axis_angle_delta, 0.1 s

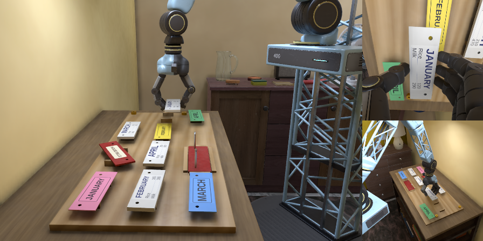R 582 -128 111, 1 -1 -100, 91 -41 1, 50, tips 0 -37 176, 30 36 178, 0 36 178, -30 36 178. Base. Camera 1014 879 367, -40 -87 -28, -91 42 0

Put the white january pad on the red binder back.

position: 0.9 5.5 0.0; rotation: 0.40 0.05 -0.91 0.2; gripper: 3.5; thumb: 0.0 0.7 -0.2; index: 0.0 -0.4 -0.1; middle: 0.0 -0.4 -0.1; ring: 0.0 -0.4 -0.1
base: 0.0 0.0 0.0
